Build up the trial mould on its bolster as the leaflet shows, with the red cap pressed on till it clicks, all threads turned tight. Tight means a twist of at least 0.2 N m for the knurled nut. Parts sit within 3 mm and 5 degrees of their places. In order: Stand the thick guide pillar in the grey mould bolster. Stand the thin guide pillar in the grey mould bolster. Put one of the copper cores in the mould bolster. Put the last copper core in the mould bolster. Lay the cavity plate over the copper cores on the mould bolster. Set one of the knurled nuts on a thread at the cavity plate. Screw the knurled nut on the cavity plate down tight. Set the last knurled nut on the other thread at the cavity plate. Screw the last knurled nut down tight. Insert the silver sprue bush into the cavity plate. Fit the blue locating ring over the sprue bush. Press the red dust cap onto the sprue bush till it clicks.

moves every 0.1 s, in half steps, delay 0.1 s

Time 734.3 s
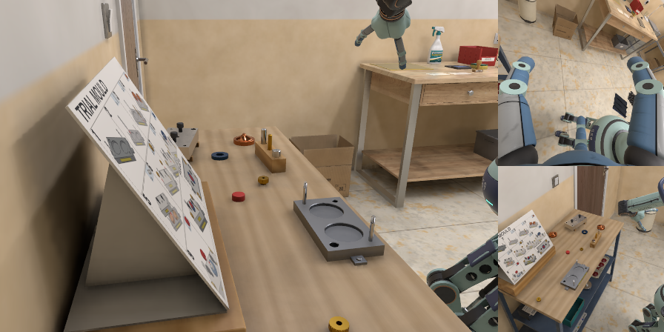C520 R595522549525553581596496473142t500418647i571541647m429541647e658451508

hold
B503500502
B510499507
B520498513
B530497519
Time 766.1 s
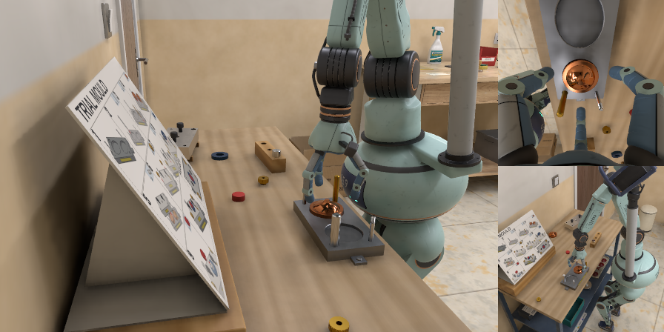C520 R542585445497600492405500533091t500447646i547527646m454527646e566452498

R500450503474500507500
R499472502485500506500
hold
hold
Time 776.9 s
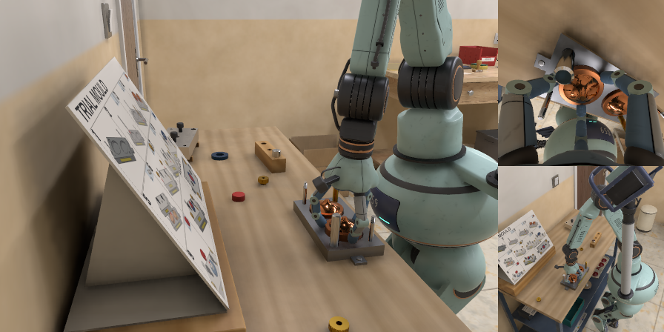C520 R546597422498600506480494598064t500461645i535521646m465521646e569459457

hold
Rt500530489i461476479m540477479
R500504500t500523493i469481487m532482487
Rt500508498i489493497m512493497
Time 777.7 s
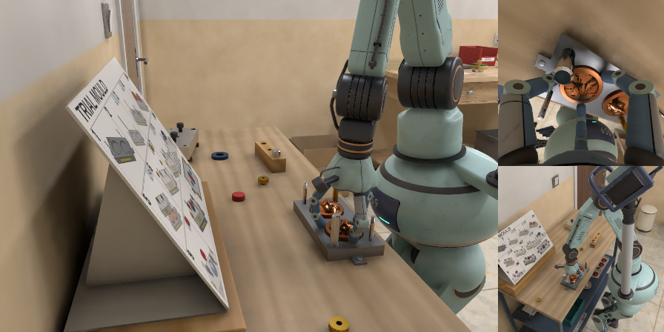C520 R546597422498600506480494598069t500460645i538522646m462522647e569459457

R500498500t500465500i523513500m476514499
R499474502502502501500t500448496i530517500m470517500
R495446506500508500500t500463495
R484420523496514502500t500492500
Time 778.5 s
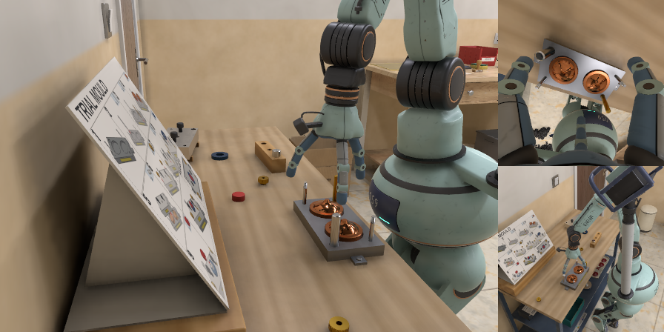C520 R536574435493600495500505600142t500417646i571541647m429541647e584449481

R434468588485532518500
R432476592486536520500
R432484592491538521500
R429490592496538517500
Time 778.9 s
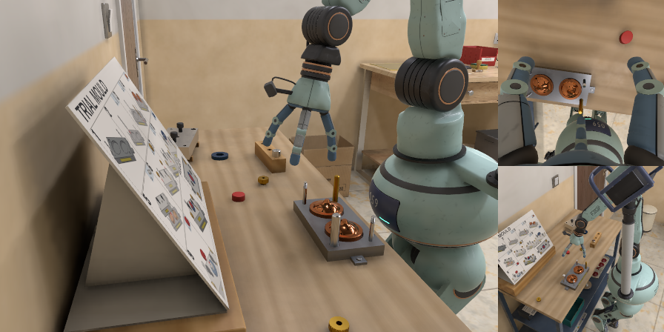C520 R521568455477597488525518595142t500418647i571541647m429541647e593447487

R428494593500540510500
R427498591501542506500
R426502592502542504500
R428504593502542504500
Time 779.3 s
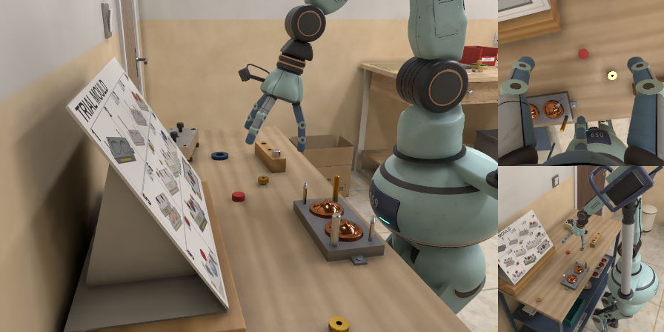C520 R505567475470595495551521583142t500418647i571541647m429541647e588447486

R428506593502542504500
R426508592499542504500
R426510592497542503500
R426510592499542502500
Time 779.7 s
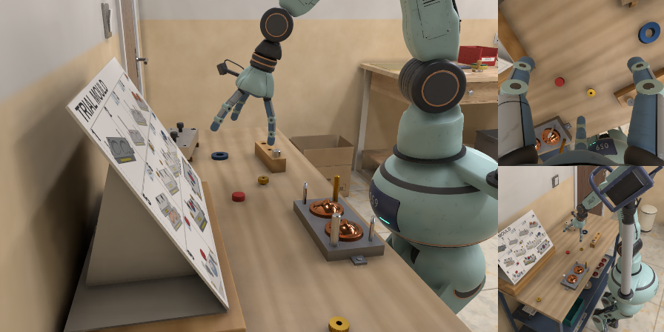C520 R490569496468595503574523563142t500418647i571541647m429541647e575451488

R426510592498540496500
R424510595497538487500
R423512592495538481500
R423514592493536474500
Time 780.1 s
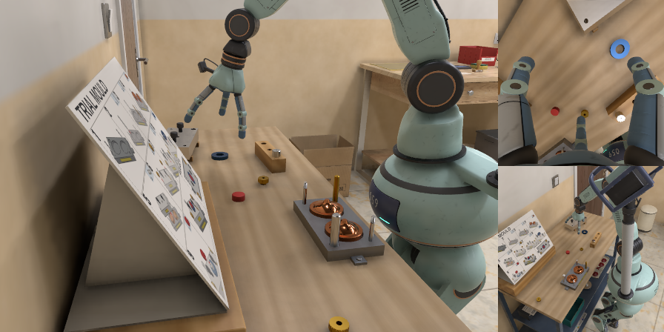C520 R474571516479597508591517537142t500418647i571541647m429541647e557459495

R425514591493534471500
R425516591491532470500
R426518589491530470500
R436518577494524476500
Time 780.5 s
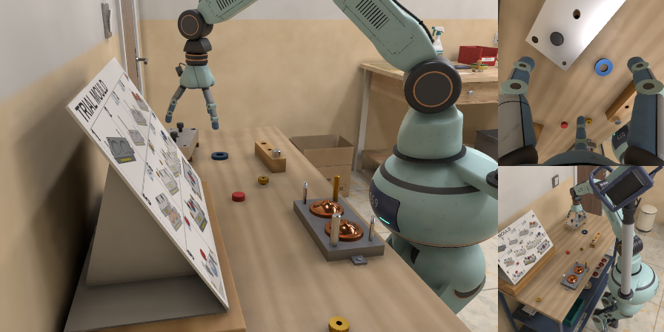C520 R458574536504600503599496513142t500418647i571541647m429541647e534480508

R446520565496518483500
R454522555499514489500
R463532545499510492500
R476540529501508496500
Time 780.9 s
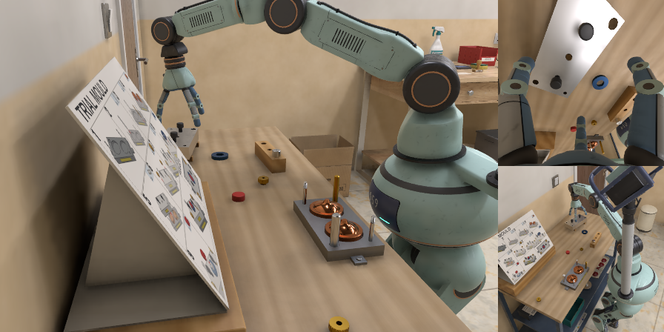C520 R449580549515599500599485502142t500418647i571541647m429541647e521507518

R487528515
R495510503
R498500499
hold
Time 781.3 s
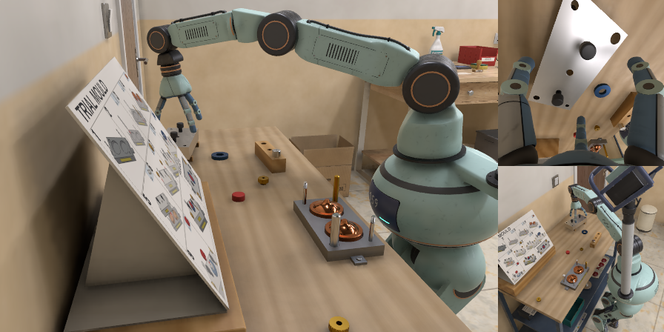C520 R448584550516599500599484500142t500418647i571541647m429541647e519514520

hold
hold
R500510500500502500500
R503520500500504500500
R502526501
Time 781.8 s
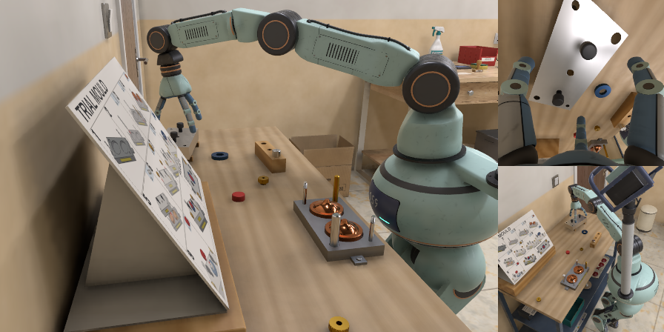C520 R448585550516599500599484499142t500418647i571541647m429541647e519514520

R500524500
R500528500
R500530500
R500534500
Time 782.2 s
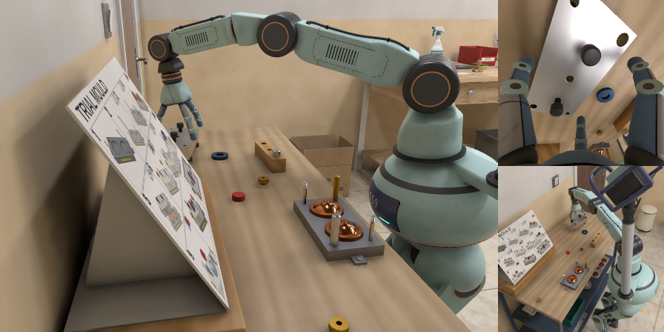C520 R448591551516599500599484498142t500418647i571541647m429541647e519516520

R500534500
R500520500
hold
hold
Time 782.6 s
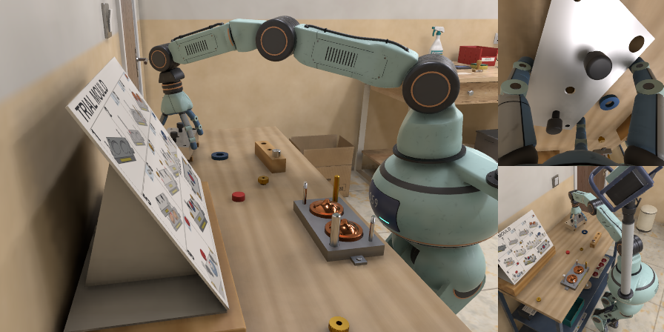C520 R448596550516599500599484498142t500418647i571541647m429541647e518518520

Rt500505500i496497500m504497500
hold
Ri496498500
Rt500498500i501501500m504498500
Rt500498500m504497500
Rm504497500
Rm504497500
Rm504497500
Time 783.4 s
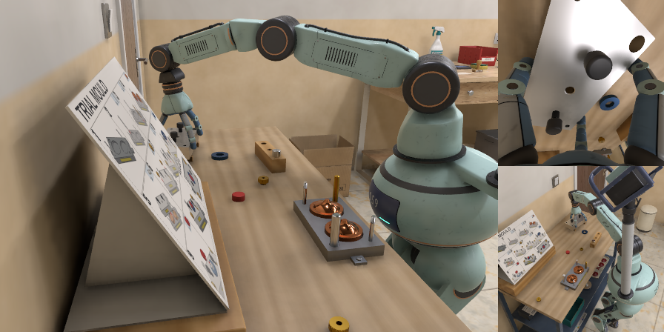C520 R448596550516599500599484498138t500420647i569540647m439537646e518517520

Rm505496500
R499500502m505496501
Rm505496501
Rm505495501
hold
Rm505495501
hold
Rm505495501
Rm501497501
Rt500517504i479487505m521486502
Rt500535504i457474503m542474496
Rt500548501i442465495m556465486
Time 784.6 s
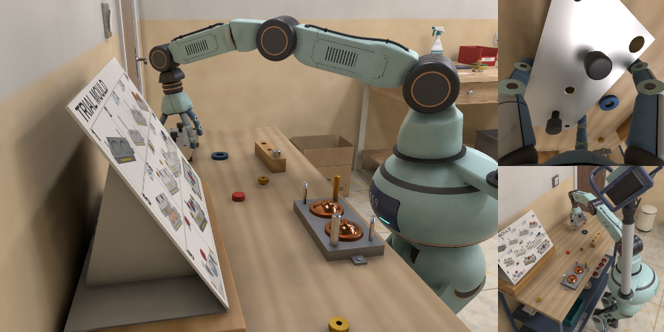C520 R448596551516599500599484498126t500423648i561538649m446536647e518517520

Rt500547500i451467492
Rt500550497i462467486m537465483
Ri472468487m529466485
Ri476468488m527465485
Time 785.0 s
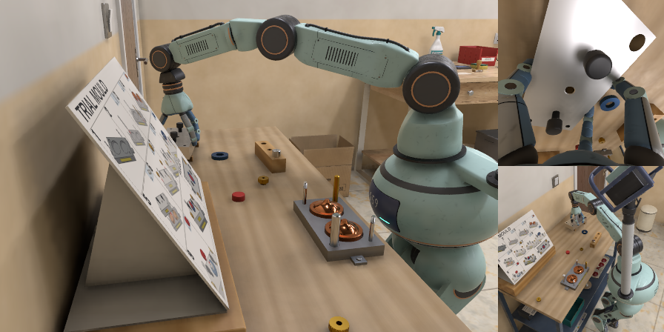C520 R448597550515599500599485498093t500424646i528534649m473535645e518517520

Ri479467490m525465486
hold
hold
R500486500i479466490m525463486
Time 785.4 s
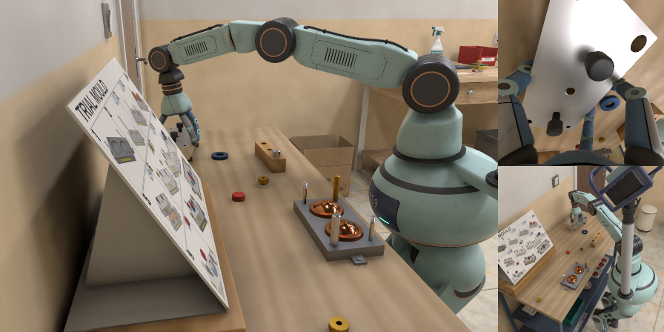C520 R448597550516599500599484498094t500424645i528535649m473536645e518519520

R500476500
R503466497500498503500
R506456492499494504500i476468489m526465485
R519444474496484505500
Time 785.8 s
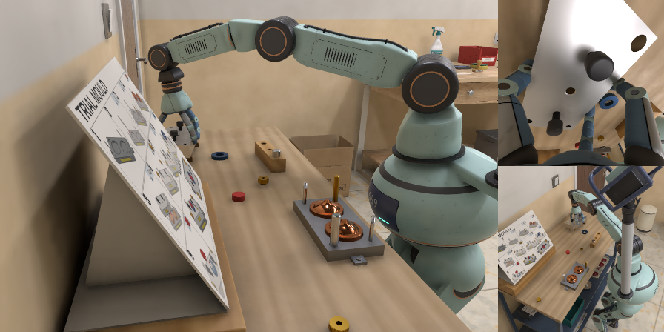C520 R448594550516599500599484499094t500424645i528535649m474535645e519514519

R534444456496474505500
R544454443495468506500
R548466439495464506500
R546472442495464506500
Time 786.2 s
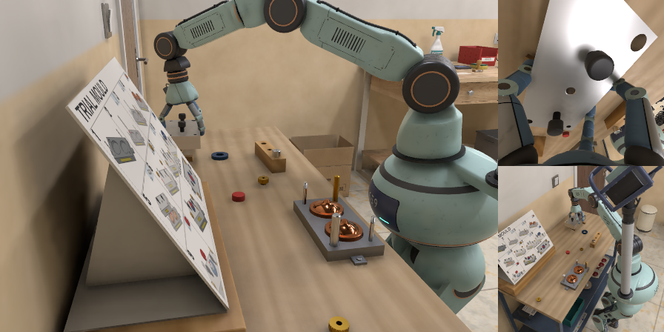C520 R456586540514599499597486520093t500424645i528535649m474536645e526493512

R543474445495464506500
R541476451495462506500
R538476454495462506500
R537478455495464503500
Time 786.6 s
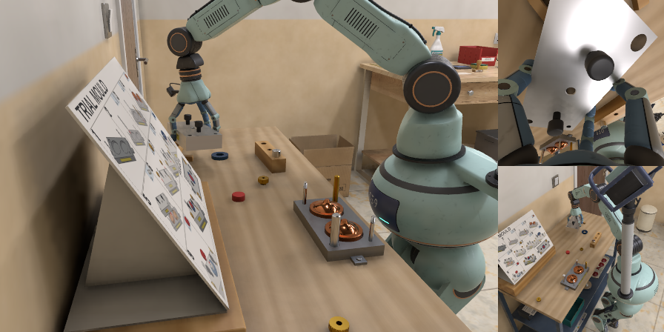C520 R465583529511599500587490548093t500425645i528535649m474536645e534479505

R535480454495464503500
R534480456495464506500
R534480458495462506500
R534482458496464505500
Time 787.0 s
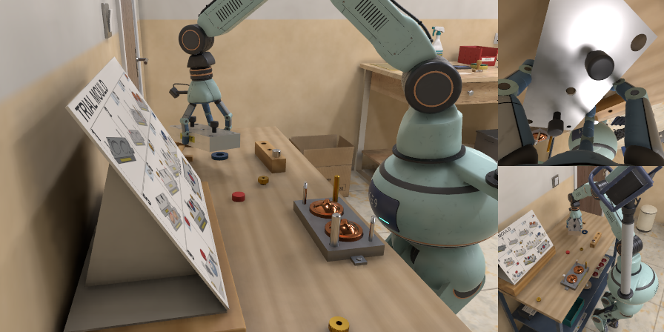C520 R472581519508600500571494571093t500425645i528535649m475536645e541471500

R533484460496464505500
R530482460496464505500
R532482462496464505500
R532484462495464506500
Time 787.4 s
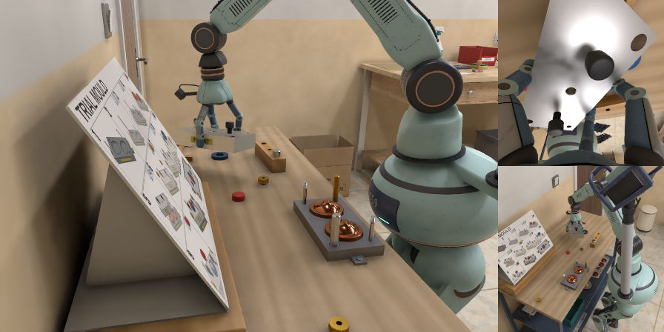C520 R479580510506600500548497588093t500425645i528535649m475536645e547465495

R532484462495464506500
R532484462496462505500
R532484462497462503500
R531484463496464505500
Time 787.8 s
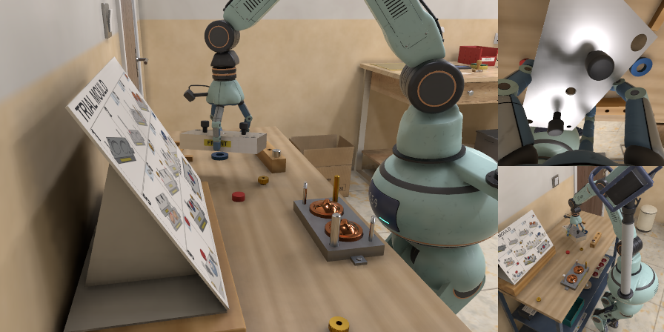C520 R486579501503600500521499598093t500425645i528535649m475536645e554461491

R531484463495464503500
R531484463496462505500
R532486462497462503500
R531486463497464503500
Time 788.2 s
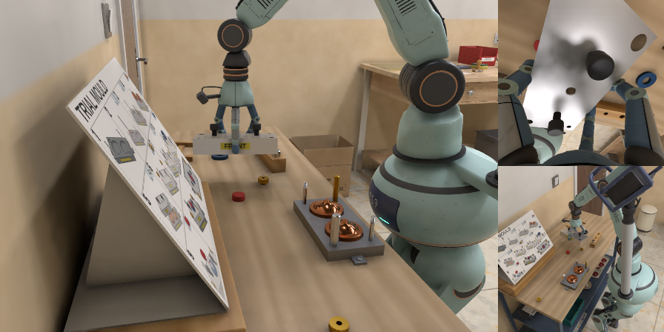C520 R492577493499600499492501600093t500425645i528535649m475536645e560457488

R531486463497464503500
R531484463497464503500
R532484462497462503500
R532486462497462503500
